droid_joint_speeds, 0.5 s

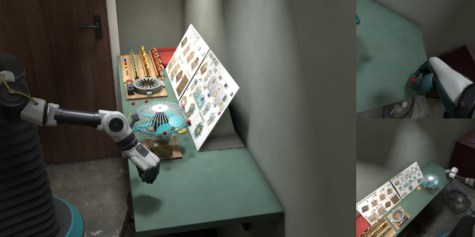R joints -1 58 65 36 -48 45, 346 -724 66, -3 3 -100, 58 -81 -4, 1, tips 15 34 124, 17 57 126, 6 44 64, -10 41 57, -21 41 52. Torso joints 439. Base. Camera -88 -1585 848, 47 73 -50, 84 -54 -1

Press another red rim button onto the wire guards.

[-0.10, 0.07, 0.83, -0.27, -0.81, 0.81, 1.00, 0.000, 0.000, 0.000, 0.000, 0.000, 0.000, 0.000, 0.000, 0.000, 0.000, 0.002, -0.001, -0.001, 0.003, -0.003, 0.000, 0.000, 0.000, 0.000]
